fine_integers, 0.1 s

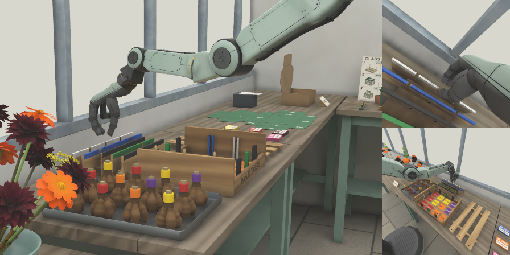R 870 -58 119, 0 0 -100, 99 14 0, 17, tips 20 38 148, 30 74 150, 8 75 149, -14 48 80. Base. Camera -230 1217 467, 51 -84 -20, -85 -52 1
87011,-5841,11909,-20628,-23667,4,1747,1964,3792,14813,3030,7414,14966,789,7483,14941,-1370,4824,8004,0,0,0

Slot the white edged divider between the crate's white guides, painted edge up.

86974,-5931,9394,-20656,-23675,-19,1783,1976,3757,14822,3029,7433,14972,787,7501,14949,-1372,4823,8015,0,0,0
